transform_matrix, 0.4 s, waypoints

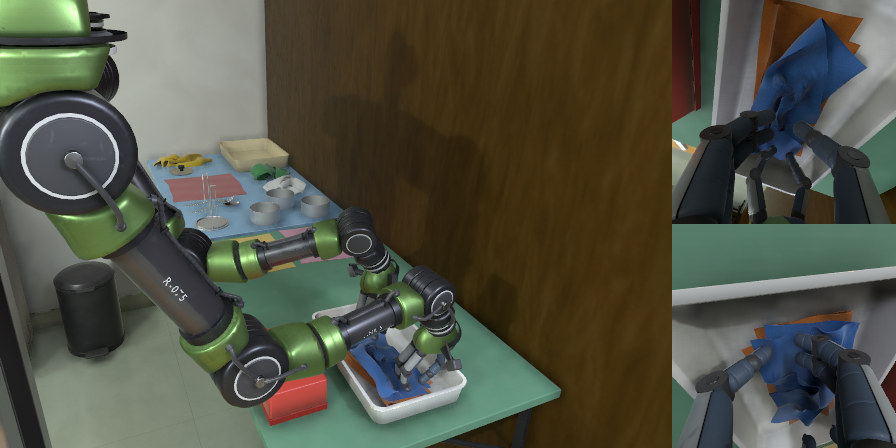R 620 -103 828, -21 17 -96, -98 -1 21, 22, tips 0 -20 146, 12 19 147, -12 19 146. L 590 9 882, -7 -17 -98, 95 29 -12, 19, tips 0 19 146, 12 -18 147, -12 -18 147. Base. Camera 125 -785 1523, 38 83 -40, 91 -40 3
right matrix: -0.027 -0.978 -0.206 0.620 -0.985 -0.009 0.174 -0.103 -0.172 0.208 -0.963 0.828; gripper: 0.022; thumb: 0.000 -0.020 0.146; index: 0.012 0.019 0.147; middle: -0.012 0.019 0.146
left matrix: -0.307 0.949 -0.072 0.590 0.942 0.291 -0.168 0.009 -0.138 -0.120 -0.983 0.882; gripper: 0.019; thumb: 0.000 0.019 0.146; index: 0.012 -0.018 0.147; middle: -0.012 -0.018 0.147
base: 0.000 0.000 0.000

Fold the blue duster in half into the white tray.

right matrix: -0.027 -0.978 -0.208 0.620 -0.985 -0.009 0.174 -0.103 -0.172 0.210 -0.963 0.827; gripper: 0.024; thumb: 0.000 -0.022 0.146
left matrix: -0.180 0.977 -0.111 0.595 0.977 0.165 -0.135 0.016 -0.114 -0.133 -0.985 0.896; thumb: 0.000 0.019 0.145; index: 0.012 -0.017 0.147; middle: -0.012 -0.018 0.146
